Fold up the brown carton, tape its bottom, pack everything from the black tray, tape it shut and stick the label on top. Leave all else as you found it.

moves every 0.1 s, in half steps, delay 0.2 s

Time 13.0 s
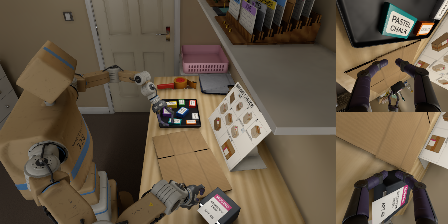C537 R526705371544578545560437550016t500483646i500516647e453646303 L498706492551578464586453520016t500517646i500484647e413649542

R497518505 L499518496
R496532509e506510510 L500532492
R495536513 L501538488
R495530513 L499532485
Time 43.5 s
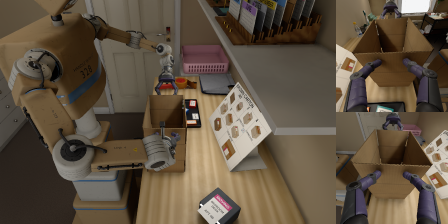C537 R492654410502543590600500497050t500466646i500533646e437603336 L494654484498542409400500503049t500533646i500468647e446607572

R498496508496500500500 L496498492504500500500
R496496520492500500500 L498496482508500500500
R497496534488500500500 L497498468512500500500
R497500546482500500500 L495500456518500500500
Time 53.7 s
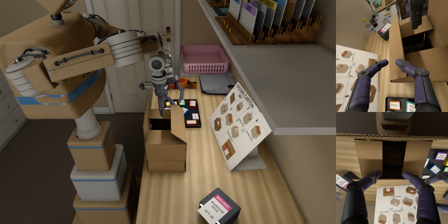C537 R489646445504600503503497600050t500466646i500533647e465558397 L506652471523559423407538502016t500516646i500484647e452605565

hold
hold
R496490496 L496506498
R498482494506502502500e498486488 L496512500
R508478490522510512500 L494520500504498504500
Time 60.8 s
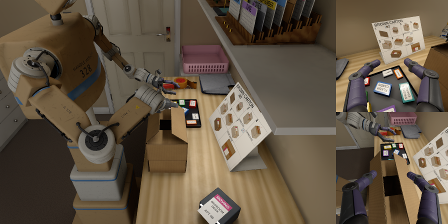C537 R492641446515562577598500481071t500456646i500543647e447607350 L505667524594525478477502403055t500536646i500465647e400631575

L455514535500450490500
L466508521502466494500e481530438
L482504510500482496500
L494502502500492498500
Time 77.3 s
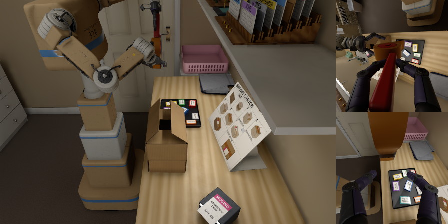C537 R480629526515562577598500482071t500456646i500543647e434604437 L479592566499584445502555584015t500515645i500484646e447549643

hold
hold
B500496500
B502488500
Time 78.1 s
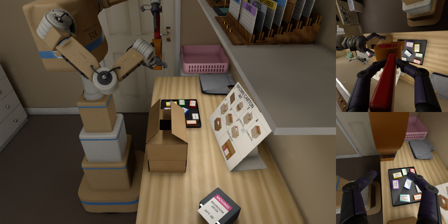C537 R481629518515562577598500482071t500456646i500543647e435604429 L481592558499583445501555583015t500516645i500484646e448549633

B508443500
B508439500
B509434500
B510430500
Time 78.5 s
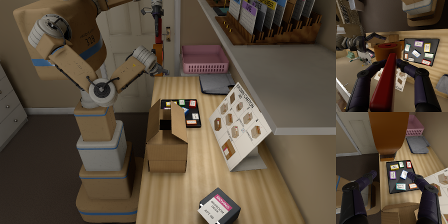C537 R484629495515562577598500482071t500456646i500543647e438604406 L483592535499584445502555584015t500516645i500484646e451549611

B510429500
B509429500
B509433500
B509435500
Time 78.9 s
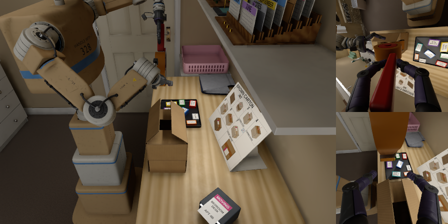C537 R488629465515562577598500482071t500456646i500543647e442604377 L487592505499584445501555584015t500516645i500484646e455549582

B508439500
B507447500
B507452500
B505461500
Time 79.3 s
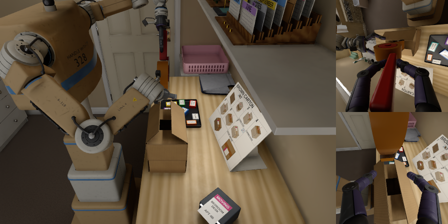C537 R491629439515561578598500482071t500456646i500543647e445604351 L490592479499584445501555584015t500516645i500484646e458549556

B504470500
B503480500
B501490500
hold
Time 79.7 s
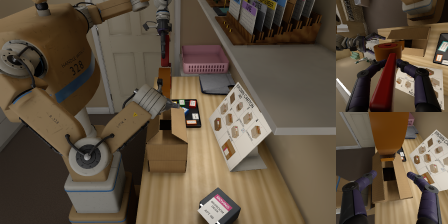C537 R493629425515561578598500482071t500456646i500543647e447604338 L492592465499584445501555584015t500516645i500484646e459549543

hold
hold
hold
R498514496504502498500 L498496496
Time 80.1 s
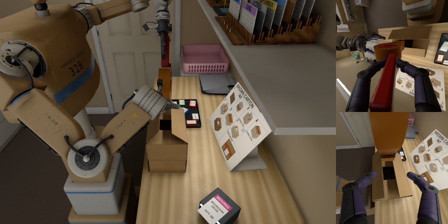C537 R492629426515562577598499482071t500456646i500543647e447604337 L492592466499584445501555584015t500516645i500484646e460549542

R496534496506504494500 L496498498e498492500
R496562496508504496500 L494502500e498494500
R498584494 L494502500e498494500
R500600492498498502500 L496504498498498500500e500498498
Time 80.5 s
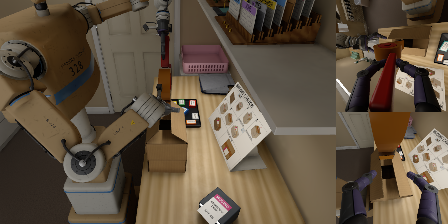C537 R493636425517559579598498480070t500456646i500543647e441609336 L492593465499584445501555584015t500516645i500484646e459548542

R502602494494494504500 L498504498e498496502
R502594496494496502500 L498506498e498496502
R500582498496498500500 L496504498e500498498
R496566498 L494504498498498500500e498498502
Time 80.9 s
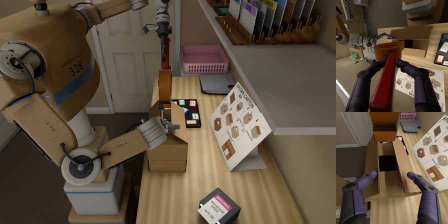C537 R493657424513560579599500483071t500456646i500543647e439613339 L492595465499584445501555584015t500516645i500484646e459547543

R494546498 L496504498e498496500
R494530498 Le500494498
R494522498t500499500 L498498500
hold
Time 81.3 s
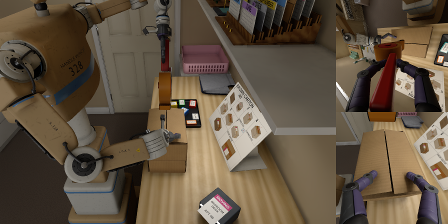C537 R493667424514560579599500483067t500458646i500541646e438615341 L492596465499584445500555584015t500516645i500484646e458547544

Rt500498500i500502501
Ri500503501
hold
Rt500498501i500504501
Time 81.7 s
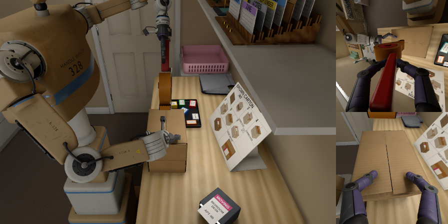C537 R494668424514560579599500483067t500458646i500541646e438615342 L492596465500584445500555584015t500516645i500484646e458547544

Rt500497501
Ri500505501 L496496496
Le502492496
Rt500496500i500506500
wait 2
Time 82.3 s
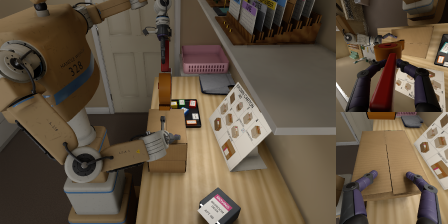C537 R494668424514560579599500483066t500458646i500541647e438615342 L492596464499584445500555584015t500516645i500484646e458547544

Ri500507501 L498506482e504494490
Rt500495501 L498522466e510496480
Ri500508501 L498548460496500500500e514522484
L496570466494500500500e514546490
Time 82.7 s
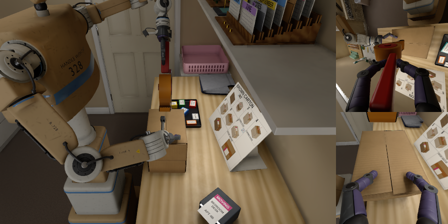C537 R494668424514560579599500483067t500458646i500542647e438615342 L492599461499584445500555584015t500516645i500484646e459546542

Rt500495500 L496580486496500498500
L496570506502500498500
Ri500507500 L496550514514498500500
Rt500495500 L498530510520500500500
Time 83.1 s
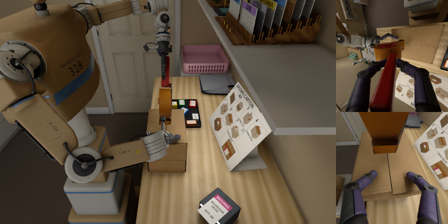C537 R494668424514560579599500483069t500457646i500543647e438615342 L492615457499584445500555584016t500516646i500484646e461555541

L498518512516500498500
L496512520510500500500
L496506538t500473486i500535479
Ri500505500 L496502552
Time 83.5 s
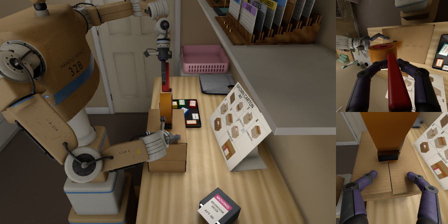C537 R494668424514560579599500483070t500457646i500544647e438615342 L492620460500589454500546589015t500517647i500486644e462554538

L497502560
Rt500495500 L497502564500500500500i500534481
L497502562
L499500562
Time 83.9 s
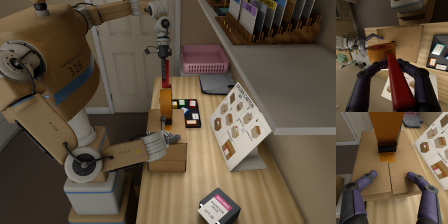C537 R494668424514560579599500483070t500457646i500544647e438615342 L492620472500588453500547588015t500517647i500486644e458555547

Rt500495500i500505500 L499500560502500500500
L497502562e474492530
L497502562502500500500
L497500560502500500500
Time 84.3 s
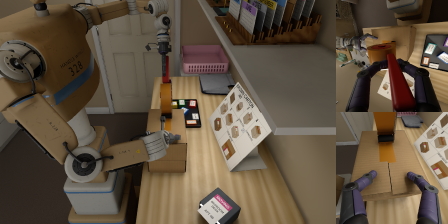C537 R494668424514560579599500483070t500456646i500543647e438615342 L492621485500588452500548588015t500517646i500486644e451555555

L499500560
Ri500504500 L499500560500500502500
L497500558492500500500
L497498558482500500500
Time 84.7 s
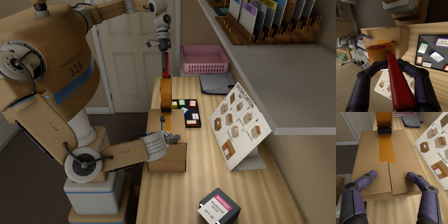C537 R494668424514560579599500483070t500456646i500543646e438615342 L492621498500587450500550587015t500517647i500486644e445555561

Rt500495501 L496500556472500500500t500472485i500533482
R494508498 L498504552464500500500t500471484
L498518552466500498500t500473486i500537479
Rt500496500 L498534548472500498500
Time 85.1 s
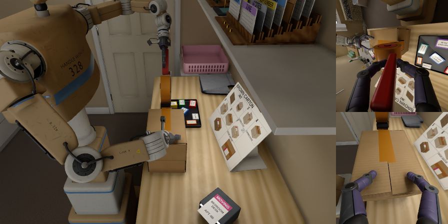C537 R494668424513560579599500483071t500456646i500543646e438615342 L491622509499576435500565576015t500516645i500484646e438560568

L498546534478500500500
L498548520480500500500
L498538504480500498500
L496526494478498498500
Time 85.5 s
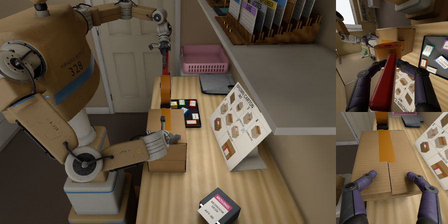C537 R494668424513560579599500483071t500456646i500543646e438615342 L492632518499563422500578563015t500516645i500484646e437566568

Rt500497501 L496512484476498500500
L496506482478500500500
L498510482482500498500
Ri500504501 L496516482486500498500i500533479
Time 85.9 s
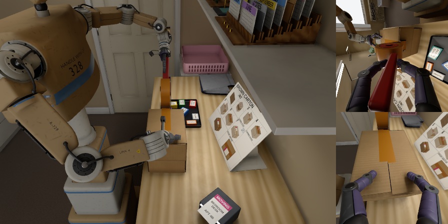C537 R494668424513560579599500483071t500456646i500543646e438615341 L491636516500553415500585553016t500519646i500487646e438571567

L496516482
Rt500497500 L496512484
L498500490494500500500
Rt500501500i500497500 L496488498502500502500
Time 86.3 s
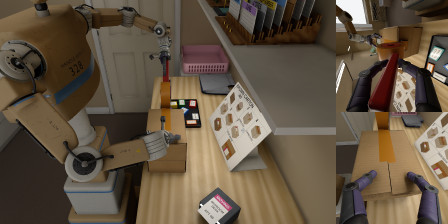C537 R494668424513560579599500483071t500456646i500543647e438615341 L492640516501553415500585553016t500520646i500488646e439573566

Rt500506500i500490500 L496474506510500502500
Ri500490499 L496462512516500500500
Ri500492500 L496438508518500500500
Rt500505500i500495500 L496412496516500500500e490444512
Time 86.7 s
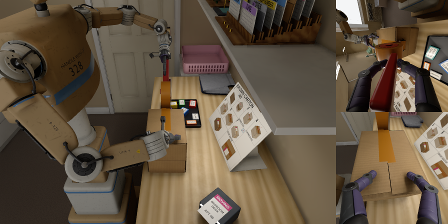C537 R494668424513560579599500483069t500456646i500542647e438615341 L492637518500561421500579561015t500517646i500486646e438569567

Rt500503500i500498500 L496390478516500500500
Ri500499500 L498384464518502500500
Rt500502500i500500501 L498384448518502500500
R496506498t500501500 L497390436518500502500e522436476
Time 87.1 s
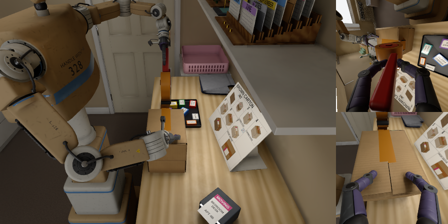C537 R493668424513560579599500483067t500457646i500540646e438615342 L491617515501572430500570572015t500517646i500485646e435557569

R496494500496502500500i500501500 L497400426522500500500e530426464
R492478504496504502500 L497422418526498500500e536418450
R482458516492510502500 L493458400532494498500e545428436
R466448528488518502500t500499500i500502500 L489490388538490498500e559442417
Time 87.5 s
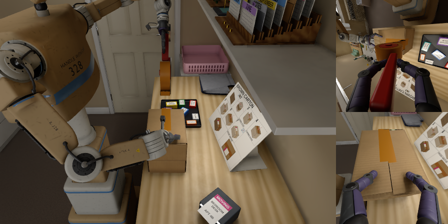C537 R493667424514562577598500482067t500458646i500541646e438615341 L492598501501583444499556583015t500517646i500485646e440543563

R436460537484528500500 L485514390538484500500t500473486i500536477e567454397
R414474543480534498500 L487522406536480502500e559452385
R402486549478534494500 L489522436528484504500e543464402
R402492557476530490500 L494516464516488504500e527484432
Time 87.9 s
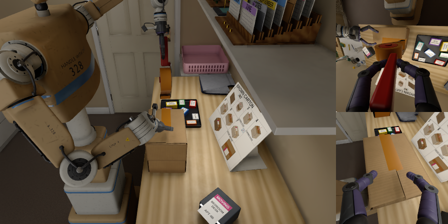C537 R482659431527570566593498464069t500457646i500542646e431620342 L490601480504596471489529595015t500517645i500485646e452531543

R419496577482520488500 L496510488506494504500
R441498593488510488500e499516566 L496502500
R459502604498498492500e532492550
R477506604510486494500
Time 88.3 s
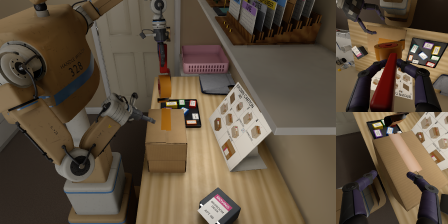C537 R466658446541575552586486451069t500457646i500543646e426627355 L489604475503598479484521596015t500517645i500485646e456529534

R491508598524476498500
R499506598532470502500
R501506592534470504500e518492534
R501504586534470504500
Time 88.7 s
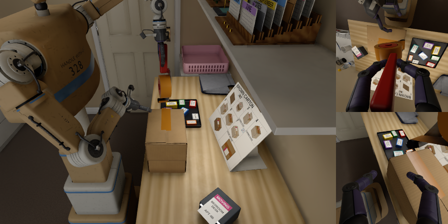C537 R463660468534567566592491462069t500457646i500543646e432625363 L490604475503598479484521596015t500517645i500485646e456529534

R503502564528476504500
R502500542520482502500
R502500518
R500498502504496500500
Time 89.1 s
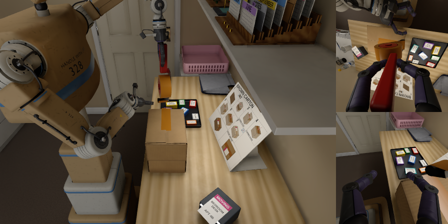C537 R462661483520554582597500477069t500457646i500543646e434623370 L490604475503598479484521596015t500517645i500485646e456529534

R500498496
hold
B500499499
B500492496
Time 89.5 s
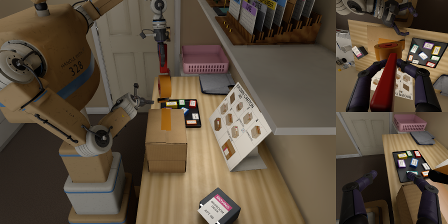C537 R463661484518553583598500479069t500457646i500543646e435623371 L489604475503598479484521596015t500517645i500485646e456529534

B501479489
B501464482
B500452476
B500444472
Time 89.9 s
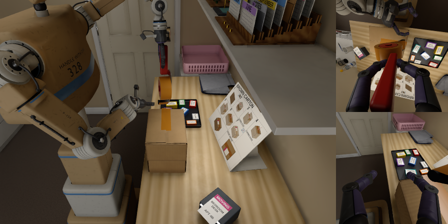C537 R464661475521553582597500476069t500457646i500543646e433623360 L491604466502598478487522597015t500517645i500485646e459529523

B501440469
B501441469
B500446472
B500457478
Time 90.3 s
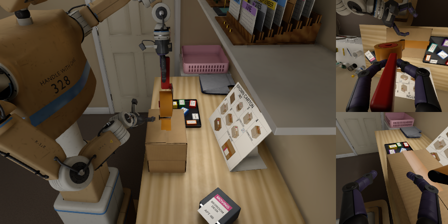C537 R467661442527553581595500468069t500457646i500543646e426623334 L492603431500598479495521598015t500517645i500485646e466529494

B500470484
B500484492
hold
hold
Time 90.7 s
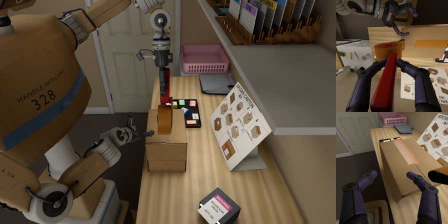C537 R466661425531552579593500463069t500457646i500543646e421623319 L491603412500598479500521598015t500517645i500485646e468529477

R498498502
hold
hold
hold
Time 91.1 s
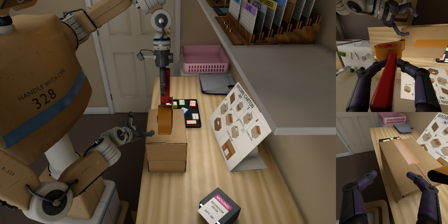C537 R467661426531553579593500463069t500457646i500543646e420623319 L492604414499598478500522598015t500517645i500485646e468529477

hold
hold
R498500498 L498498486502500500500
R496506499 L496504468504500499500
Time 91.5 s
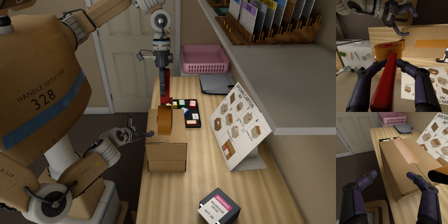C537 R467661426531553579593500463069t500457646i500543646e420623319 L491604413499598479500521598015t500517645i500485646e468529477

R493512495 L498512441508500499500
R493516495500502500500 L498520427510500498500
R495520497 L497538436510500498500
R496522499 L496552456508500499500
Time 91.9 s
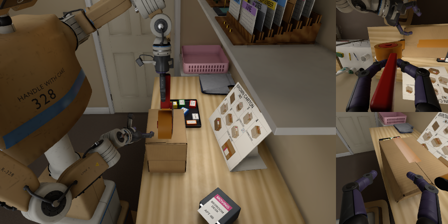C537 R466663426532553579593500463069t500457646i500543646e419624319 L492607403499599484500516599015t500517645i500485646e470529463

R496520503 L498562478506500499500
R496518503 L499564492504500499500
R496514501 L498550500504500499500
R496512499 L496532499
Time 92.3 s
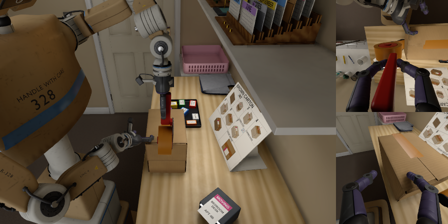C537 R466668426532553579593500462069t500457646i500543646e418625320 L492620397499599490500510599015t500517645i500485646e473537453

L496512501
Ri500500501
hold
L498494500
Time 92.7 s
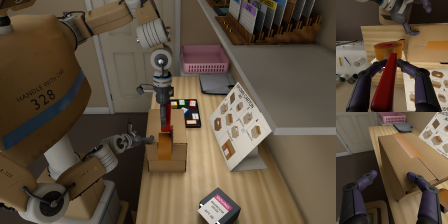C537 R466668426533552579593499462070t500457646i500543646e418625320 L492625397499600491500509600015t500517645i500485646e474539452

L498496500
L497500507
Ri500500502 L498506513
L497512519504500499500
L498512523508500499500e499498492
